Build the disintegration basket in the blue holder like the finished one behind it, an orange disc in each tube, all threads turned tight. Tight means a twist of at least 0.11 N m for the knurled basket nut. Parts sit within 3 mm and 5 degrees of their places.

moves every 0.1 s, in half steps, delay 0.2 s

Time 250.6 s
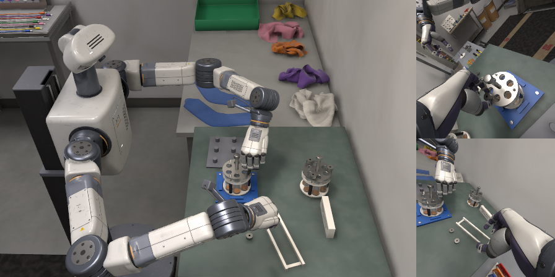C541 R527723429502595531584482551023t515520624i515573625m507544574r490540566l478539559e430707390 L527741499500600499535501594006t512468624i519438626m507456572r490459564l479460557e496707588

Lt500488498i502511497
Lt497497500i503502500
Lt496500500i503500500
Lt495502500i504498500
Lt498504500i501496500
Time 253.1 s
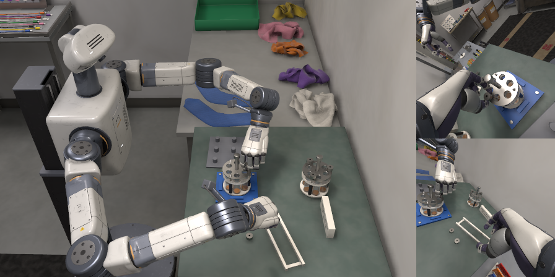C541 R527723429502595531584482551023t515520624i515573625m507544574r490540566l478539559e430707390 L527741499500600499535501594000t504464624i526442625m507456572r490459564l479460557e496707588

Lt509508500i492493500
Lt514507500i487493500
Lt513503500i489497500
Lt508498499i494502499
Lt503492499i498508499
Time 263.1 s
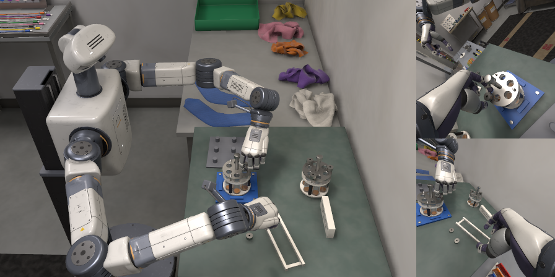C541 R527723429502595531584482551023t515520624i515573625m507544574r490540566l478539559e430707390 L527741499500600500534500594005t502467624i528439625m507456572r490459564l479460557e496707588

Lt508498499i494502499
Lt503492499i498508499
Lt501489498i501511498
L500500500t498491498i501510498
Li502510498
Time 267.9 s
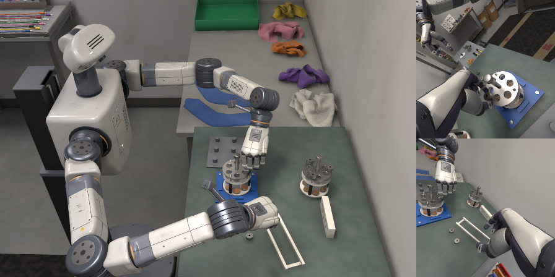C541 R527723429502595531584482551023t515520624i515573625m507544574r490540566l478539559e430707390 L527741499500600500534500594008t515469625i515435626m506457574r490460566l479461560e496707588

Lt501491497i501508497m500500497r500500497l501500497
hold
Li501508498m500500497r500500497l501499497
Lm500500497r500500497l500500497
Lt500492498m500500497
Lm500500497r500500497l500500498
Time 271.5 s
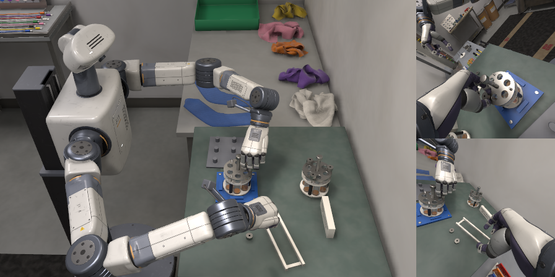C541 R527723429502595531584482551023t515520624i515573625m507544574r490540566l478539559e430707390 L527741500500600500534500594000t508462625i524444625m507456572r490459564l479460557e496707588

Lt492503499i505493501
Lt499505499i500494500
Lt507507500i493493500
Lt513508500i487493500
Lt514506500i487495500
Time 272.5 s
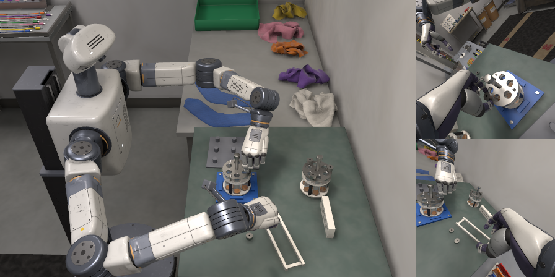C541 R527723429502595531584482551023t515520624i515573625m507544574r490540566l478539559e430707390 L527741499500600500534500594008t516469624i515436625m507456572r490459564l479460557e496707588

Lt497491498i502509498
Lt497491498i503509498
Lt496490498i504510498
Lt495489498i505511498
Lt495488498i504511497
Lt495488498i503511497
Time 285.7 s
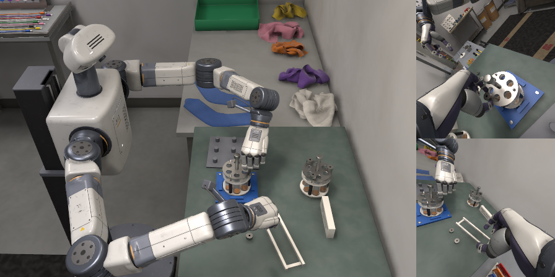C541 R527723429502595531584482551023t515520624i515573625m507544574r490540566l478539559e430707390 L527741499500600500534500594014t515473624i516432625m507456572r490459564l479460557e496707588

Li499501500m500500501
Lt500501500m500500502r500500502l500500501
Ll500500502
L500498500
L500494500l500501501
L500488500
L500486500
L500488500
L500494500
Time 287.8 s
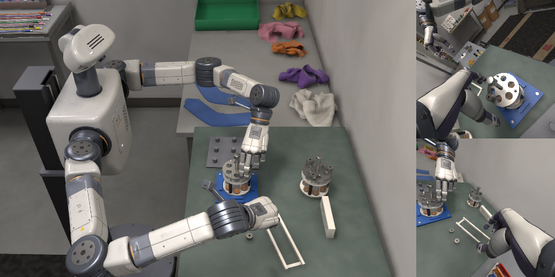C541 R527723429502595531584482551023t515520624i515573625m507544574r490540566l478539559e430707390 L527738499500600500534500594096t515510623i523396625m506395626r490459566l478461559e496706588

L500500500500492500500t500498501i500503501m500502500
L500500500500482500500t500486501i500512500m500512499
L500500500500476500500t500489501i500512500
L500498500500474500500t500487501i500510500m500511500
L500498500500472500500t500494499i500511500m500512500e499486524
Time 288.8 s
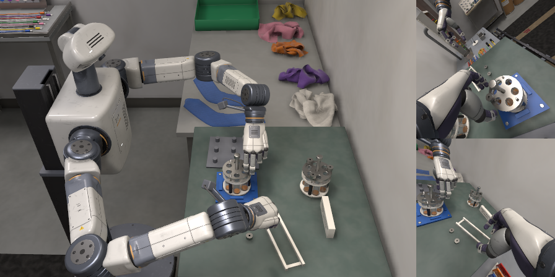C541 R527723429502595531584482551023t515520624i515573625m507544574r490540566l478539559e430706390 L527738499500600500504500600057t515491624i524421625m506419625r490459566l478461559e495704595

L500500500500472500500t500490500i500505500m500505500
L500500500500472500500t500499500m500501500
L500500500500472500500t500496499i500505499m500503499r500500498l500500498
L500498500500472498500t499500500i500501500m500501500r500501500l501500500
L500500500500472498500t500495499i500502499m500503499r500500499l501500500e496474509
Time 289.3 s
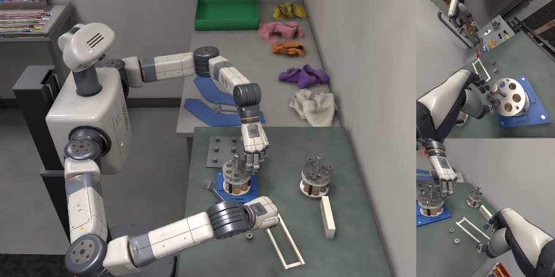C541 R527723429502595531584482551023t515520624i515573625m507544574r490540566l478539559e430706390 L527738499500600500480500598033t515479624i524431626m506430625r490459566l478461559e495701598

L500500500500472500500t500498500i500498500m500500501r500500501l500500501
L500500500500472500500t500498500i500501500m500501500
L500500498500474500500i500498501m500499501
L500500500500478500500t500498500i500501500m500501499r500500499
L500500500500484500500t500500501i500499500m500499500r499500500
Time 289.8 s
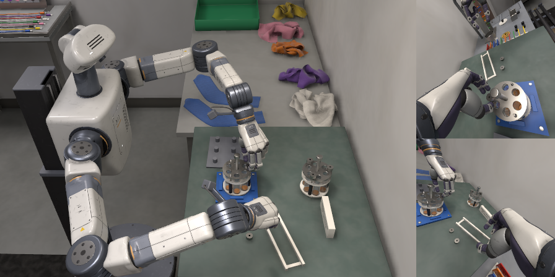C541 R527723429502595531584482551023t515520624i515573625m507544574r490540566l478539559e430707390 L527738499500600500457500590028t515475624i524433625m506432625r490460566l479461559e494696600

L500502500r499500500
L500506500r500500501
L500508500
L500510500
L500510500
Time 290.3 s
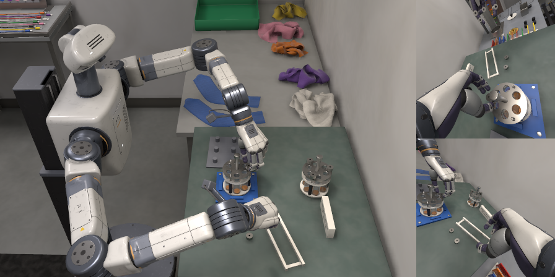C541 R527723429502595531584482551023t515520624i515573625m507544574r490540566l478539559e430707390 L527739499500600500449500586029t515475625i524432625m506432625r490460566l478461559e494695600

L500508500
hold
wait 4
Lt500493499i500504500m500505500
hold
Lt500494500i500504500m500505500
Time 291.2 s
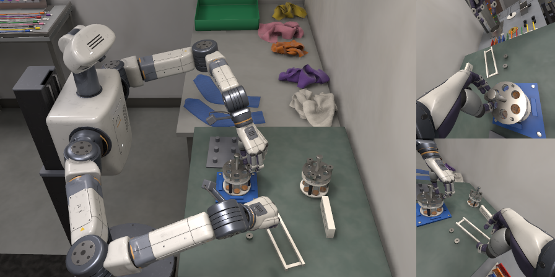C541 R527723429502595531584482551023t515520624i515573625m507544574r490540566l478539559e430707390 L527740499500600500449500586028t515475625i524432625m506432625r490460566l478461559e494696600

Lt500496500i500505500m500505500
Lt500502500m500505500
Li500505500m500505500
Lt500498500i500501500m500501500
Lt501490498i499503499m500503498r500500498l501500499
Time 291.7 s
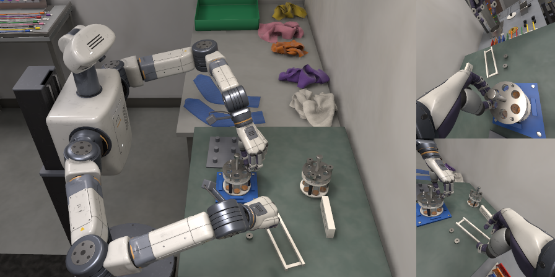C541 R527723429502595531584482551023t515520624i515573625m507544574r490540566l478539559e430707390 L527740499500600500449500586016t515469625i524438625m506439626r490460566l478461559e494696600

Lt501485496i499504498m500505497r500500497l501500497
Lt501485496i499506498m499506497
Lt501485496i499507498m499507497r500500497l501500497
Li499508498r500500497
Lt501485495m500507497r500500497l501500498
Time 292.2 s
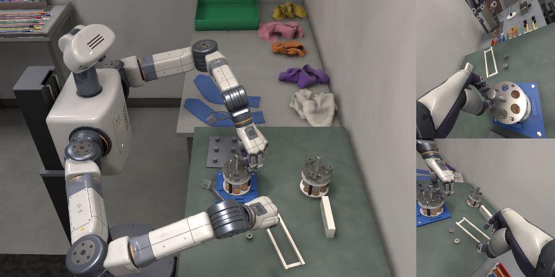C541 R527723429502595531584482551023t515520624i515573625m507544574r490540566l478539559e430707390 L527741499500600500449500586013t516468624i524440625m506441625r490460564l479461557e494696600

Li498508497r500500497l500500498
hold
Lt500484495r500499497l500500498
Ll500499498
Lr500499498
Lt500483494i499509497r499499498
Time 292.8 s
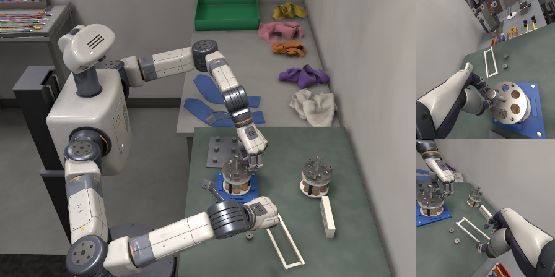C541 R527723429502595531584482551023t515520624i515573625m507544574r490540566l478539559e430707390 L527740499500600500449500586012t515468624i523440625m506441625r490460559l479461553e494696600

L500500498500502500500l500499499
L500500498500512500500t500482494m500507497r500499499
L500500498500522500500r500498499l500499499
L500500500500528500500t500481493i498510497m500508497
L498500500500530500500t500479492i498511496
L498500500500530500500
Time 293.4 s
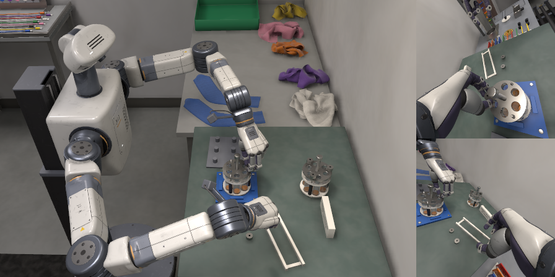C541 R527723429502595531584482551023t515520624i515573625m507544574r490540566l478539559e430707390 L527741499500600500457500590012t516467624i524440625m506442625r490457556l478459551e494697600

L498500498500530500500t499480493
L498500498500530500500
L498500500500530502500
L500500500500530502500e503510486
L498500500500528500500
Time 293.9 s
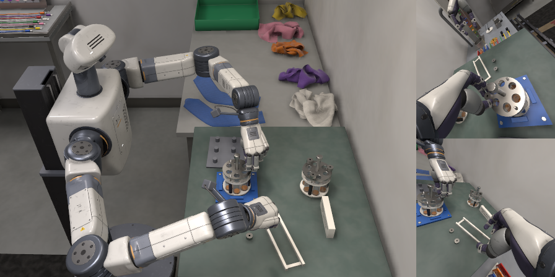C541 R527723429502595531584482551023t515520624i515573625m507544574r490540566l478539559e430707390 L527740499501600500481500598012t516467624i524440625m506442625r490457556l478459551e495701599

L498500498500518500500
L498500500500508500500
hold
Lt497479492m500506497
hold
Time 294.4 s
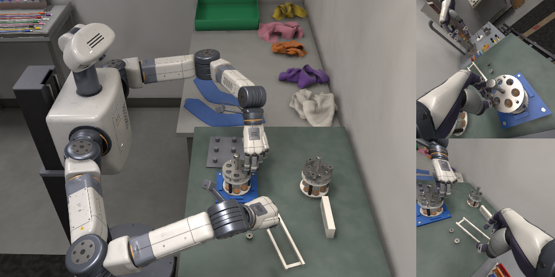C541 R527723429502595531584482551023t515520624i515573625m507544574r490540566l478539559e430707390 L527740499500600500497500600012t517468624i524440625m506442625r490457556l478459551e495703597

L498502498500506500500
L500502500500514500500
L500502500500522500500
L500500500502524500500
L500502500502524500500
L498502500500524500500
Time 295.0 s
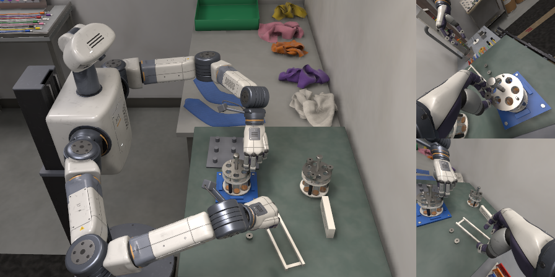C541 R527723429502595531584482551023t515520624i515573625m507544574r490540566l478539559e430707390 L527740499500600500507500600010t513466624i524439625m506443624r490457556l478459551e495704595

L498500500500520500500
Lt501481493i497513495m500503499
hold
hold
Lt500490497i499507498m500502499
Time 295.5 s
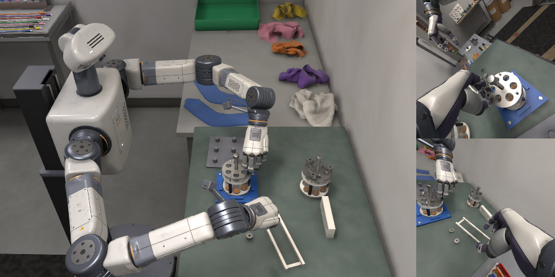C541 R527723429502595531584482551023t515520624i515573625m507544574r490540566l478539559e430707390 L528740499500600500521500598010t514466624i523439625m506444624r490457556l478459551e496706591

Lt500499500i501500500m500501500
Lt500502500i501498500m500498500
Lt500504500i500496500m500496500
L500502502t500507500i500493500m500489500r500501502l500501501
Lt501507500i500495500m500488501r500503504l501502505
Lt501504500m500492501r500501505l500501504
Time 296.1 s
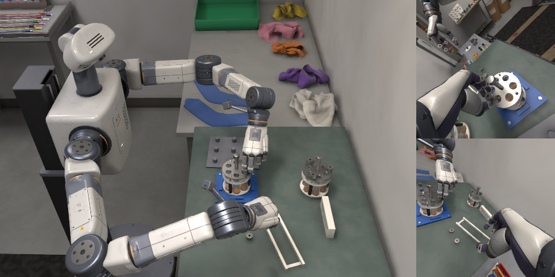C541 R527723429502595531584482551023t515520624i515573625m507544574r490540566l478539559e430707390 L527740499500600500521500598017t514470624i524435625m506441624r490457556l478459551e496706591

Lm500498501r500501503l500501503
Lr500500502l500501504
Lr500500502l501501504
L500498500500496500500r500500502l501500504
L500500500500488500500r500500502l501500502
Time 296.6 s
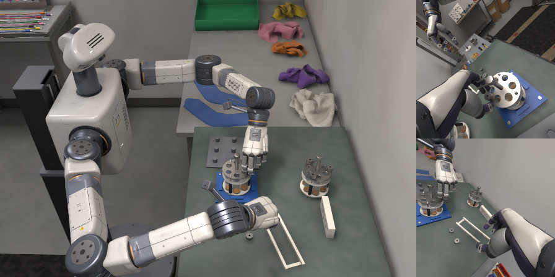C541 R527723429502595531584482551023t515520624i515573625m507544574r490540566l478539559e430707390 L527741499500600500521500598029t515475624i524431625m506432625r490459562l478461558e496706591

L500500500500478500500r500500502
L500500500500470500500r500500502e499488524
L500498500500464500500
L500500500500462500500r500501501
L500500500500460500500r500501501
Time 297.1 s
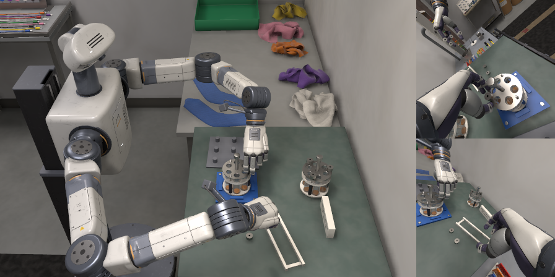C541 R527723429502595531584482551023t515520624i515573625m507544574r490540566l478539559e430707390 L528741499500600500505500600029t515475624i524431625m506432625r490459565l479461560e495705594

L500500500500460500500
L500500500498460500500e496474518
L500500500498460500500
L500500500500462500500
L500500500500466500500
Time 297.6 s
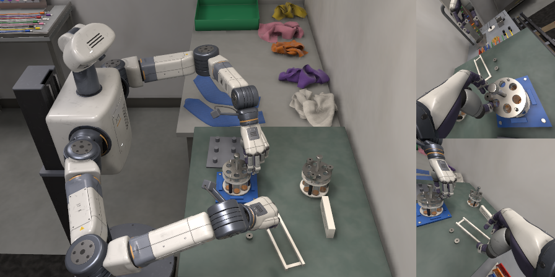C541 R527723429502595531584482551023t515520624i515573625m507544574r490540566l478539559e430707390 L528741499500600500472500596029t515475624i524431625m506432625r490460566l479461560e495700599

L500500500500472500500
L500500500500480500500
hold
L500500500500496500500
L500500500
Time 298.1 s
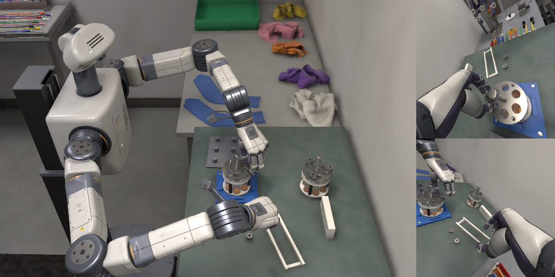C541 R527723429502595531584482551023t515520624i515573625m507544574r490540566l478539559e430707390 L527741499500600500450500586029t515475624i524431625m506432625r490460566l479461560e494696600

hold
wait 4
L498500500
L498500502
L498500502
hold
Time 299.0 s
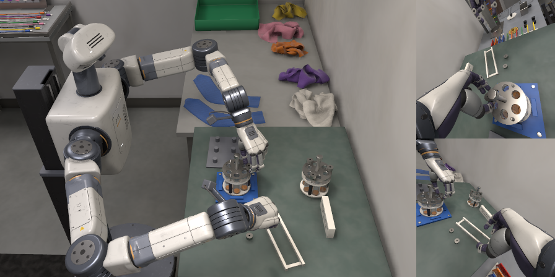C541 R527723429502595531584482551023t515520624i515573625m507544574r490540566l478539559e430707390 L527741499500600500449500586029t515475624i524431625m506432625r490460566l479461560e494695600

hold
L500500500502500500500
hold
hold
Lt500496500i500505500m500505500
hold
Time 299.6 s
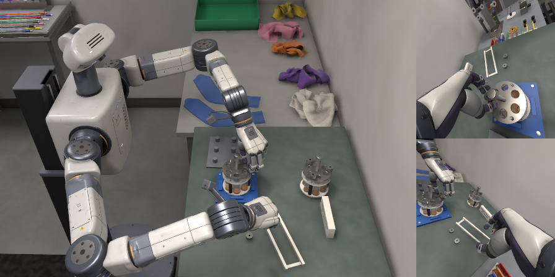C541 R527723429502595531584482551023t515520624i515573625m507544574r490540566l478539559e430707390 L527741499500600501449499586029t515475624i524431625m506432625r490460566l479461560e494695600

Lt500496500i500505500m500505500
Lt500496500i500505500m500505500
Li500505500m500505500
Lt500497500i500506500m500506500
Lt500501500i500500499m500503499
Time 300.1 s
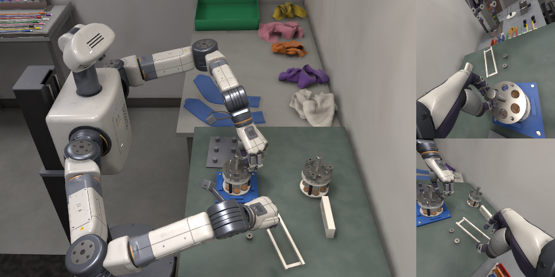C541 R527723429502595531584482551023t515520624i515573625m507544574r490540566l478539559e430707390 L527741499500600501449500586016t515470624i524438626m506440626r490460566l479461560e494695600

Lt501493498i499504498m500503498l500499499
Lt502484495i498508497m500506496r500500497l500500498
Lt502482494i498509497m500508496l501500497
Lt502486496i498507498m500506497r500500497l501500497
Li498508498r500500497
Lr500500497l500500498
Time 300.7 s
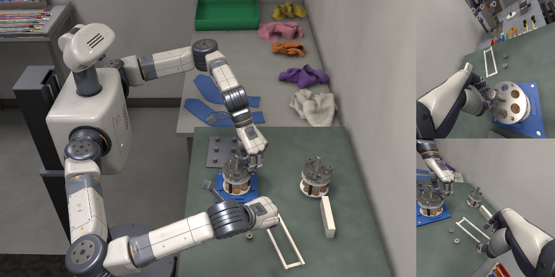C541 R527723429502595531584482551023t515520624i515573625m507544574r490540566l478539559e430707390 L527741499500600501449499586012t515468624i524440625m506441625r490460563l479461558e494695600

Lr500500497l500500498
hold
Lt502485495i499508497m499507497r500499497l500499498
Ll500499498
Lt502484495i499509497
Lr499499499l500499498
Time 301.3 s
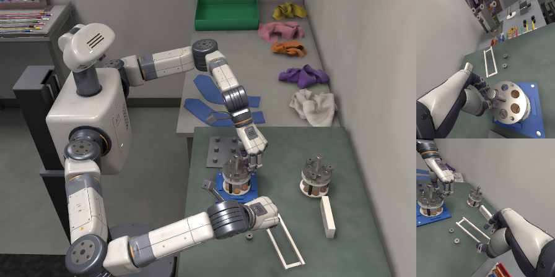C541 R527723429502595531584482551023t515520624i515573625m507544574r490540566l478539559e430707390 L527741499500600500449500586012t515468624i524440625m506442625r490460558l479460553e494695600

hold
L500500500500506500500t502483495m500508497r500499499l500499499
L500500500500518500500r500499499
L500500500500526500500t502483494i498509497m500508496l500499500
L500500500500530500500t502482494r500498499
L500500500500530500500i498510496m500508496e500510498
L498500500500532500500t500482493
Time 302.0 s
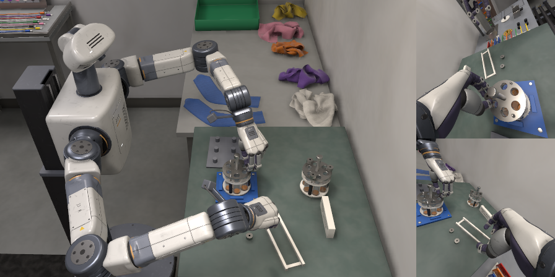C541 R527723429502595531584482551023t515520624i515573625m507544574r490540566l478539559e430707390 L527741499500600500458500591011t515467624i524440625m506442625r490458556l478458551e494697600

L498500500500532500500
L498500500500530500500
L500500500500524500500
Lt496483494i497511496
hold
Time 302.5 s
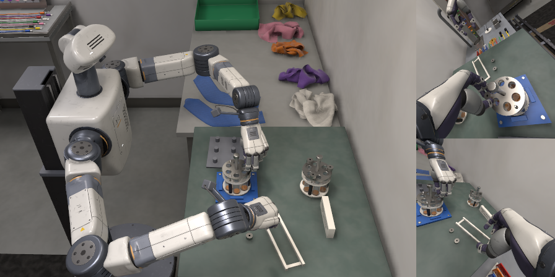C541 R527723429502595531584482551023t515520624i515573625m507544574r490540566l478539559e430707390 L527741499500600500483500598010t518466623i525440625m506443624r490456556l478458551e495701599

L498500500
hold
L500500500500504500500t494482493m500506497
L500500500500512500500
L500500500500522500500
L498500500500528500500
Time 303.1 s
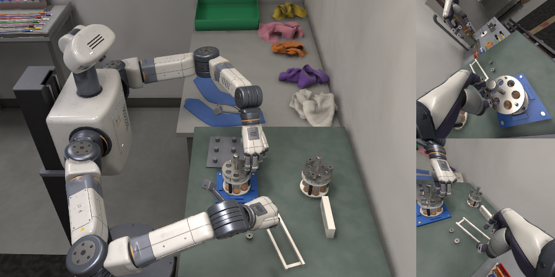C541 R527723429502595531584482551023t515520624i515573625m507544574r490540566l478539559e430707390 L527741499500600500489500599011t519467624i524439625m506443624r490456556l478458551e495702598

L500500500500530500500t493483493
L500500500500532500500
L500500500500530500500
L498500500500520500500e503498486
Lt492483494m500506498
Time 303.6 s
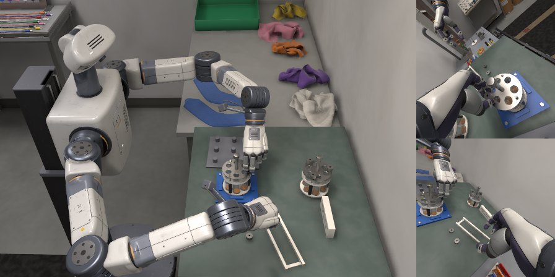C541 R527723429502595531584482551023t515520624i515573625m507544574r490540566l478539559e430707390 L527741499500600500510500599011t518466623i524439625m506443624r490456556l478458551e495705594

hold
Lt491483493m500505498
hold
hold
L502500500
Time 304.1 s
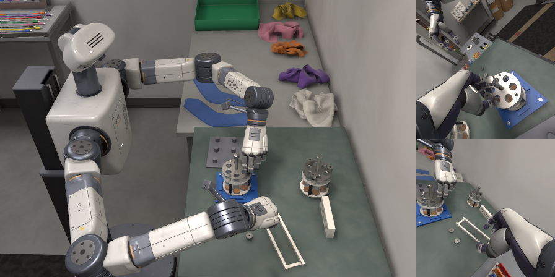C541 R527723429502595531584482551023t515520624i515573625m507544574r490540566l478539559e430707390 L527740499500600500518500598011t518467624i524439625m506443625r490456556l478458551e496704593

hold
Lt491483493
hold
hold
R498504510498504502500t500503500i500497500 Lt496491497i499506498m500503498
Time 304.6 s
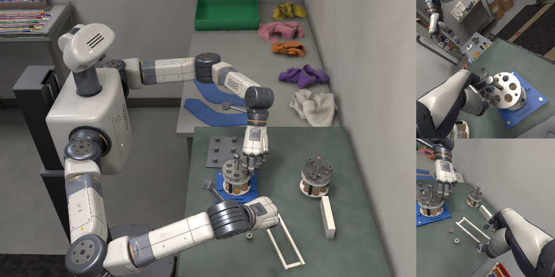C541 R527723429502595531584482551023t515520624i515573625m507544574r490540566l478539559e430707390 L527741499500600500518500598011t517467623i524439625m506443625r490456556l478458551e496704593

R497510520495510503500t500508499i500493499m500500498r500500498l501500499 Lt501500500i500501500m500501500
R494526534491520504500t500503500i500497500m499500500r501500500l501500500 Lt500502500i500498500m500498500
R494542544487528503500t500499500i500501500r500500501 L500494500t500504500i500496500m500496500
R492556552485532505500m500500502l500500501 L499480504500496502500t498510500i500490500m500487500r500501502l500501501
R492560554482534506500 L500460510498490502500t498512501i500488500m500484500r500504504l501502505
